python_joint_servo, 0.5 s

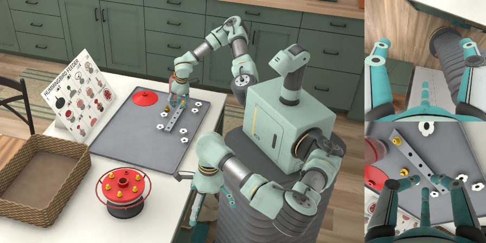R joints 64 123 -97 119 -119 65 103, 125 -625 100, 3 -14 -99, 50 86 -11, 26, tips 0 -21 147, 18 11 147, -18 11 146. L joints 109 36 -86 111 -112 121 -54, 429 142 324, 0 0 -100, 0 -100 0, 142, tips 0 82 147, 71 -41 147, -71 -41 147. Torso joints 387. Base. Camera 921 884 1362, -37 -68 -63, -88 47 1
right.servo_j([1.118, 2.144, -1.695, 2.069, -2.075, 1.138, 1.793])
right.gripper.move(0.026)
right.move_thumb(0.000, -0.021, 0.147)
right.move_index(0.018, 0.011, 0.147)
right.move_middle(-0.018, 0.011, 0.146)
left.servo_j([1.895, 0.620, -1.506, 1.934, -1.957, 2.114, -0.949])
left.gripper.move(0.142)
left.move_thumb(0.000, 0.082, 0.147)
left.move_index(0.071, -0.041, 0.147)
left.move_middle(-0.071, -0.041, 0.147)
torso.move(0.387)
base.move(0.000, 0.000, 0.000)

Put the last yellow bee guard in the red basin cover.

right.servo_j([1.256, 2.213, -1.924, 1.776, -1.915, 0.960, 1.632])
right.move_index(0.019, 0.011, 0.147)
left.servo_j([1.894, 0.620, -1.508, 1.932, -1.958, 2.113, -0.951])
